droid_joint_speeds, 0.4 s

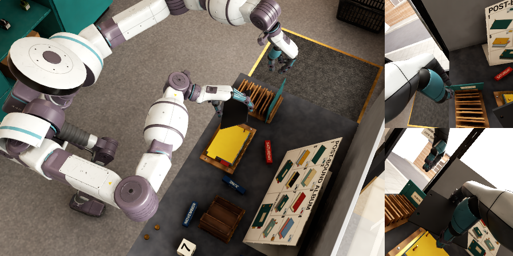R joints 138 18 -92 113 29 -90 86, 774 146 1040, 57 -4 -82, 81 16 56, 110, tips 21 -9 153, 30 122 155, 6 122 154. L joints -40 133 100 76 82 -85 36, 897 331 1099, -14 -12 -98, -98 -10 15, 2, tips 21 -42 153, 24 -75 155, 9 -54 93. Torso joints 275. Base. Camera 845 -683 2372, -14 47 -87, 97 25 -1

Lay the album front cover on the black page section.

[-0.11, 0.03, 0.16, -0.16, 0.51, -0.18, 0.08, 0.19, 0.004, 0.001, 0.001, 0.000, 0.000, 0.000, 0.000, 0.000, 0.000, -0.17, -0.04, -0.03, 0.04, -0.21, 0.42, -0.36, 0.98, 0.000, 0.000, 0.000, 0.000, 0.000, 0.000, 0.000, 0.000, 0.000, 0.001, 0.000, 0.000, 0.000]
